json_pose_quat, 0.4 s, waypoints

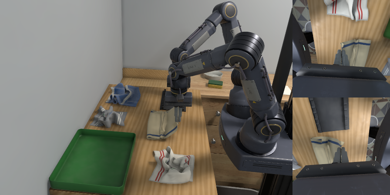R 394 -82 101, -5 0 -100, -100 1 5, 2. L 391 108 102, -5 0 -100, 100 -1 -5, 2. Base. Camera 418 1105 706, 10 -88 -46, -99 -13 2
{"right": {"position": [0.394, -0.082, 0.101], "rotation": [0.019, 0.703, -0.710, -0.019], "gripper": 0.002}, "left": {"position": [0.391, 0.108, 0.102], "rotation": [0.019, -0.711, -0.703, 0.016], "gripper": 0.002}, "base": [0.000, 0.000, 0.000]}

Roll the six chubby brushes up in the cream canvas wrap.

{"right": {"position": [0.395, -0.082, 0.102], "gripper": 0.000}, "left": {"position": [0.392, 0.107, 0.102], "rotation": [0.023, -0.711, -0.703, 0.019], "gripper": 0.000}}
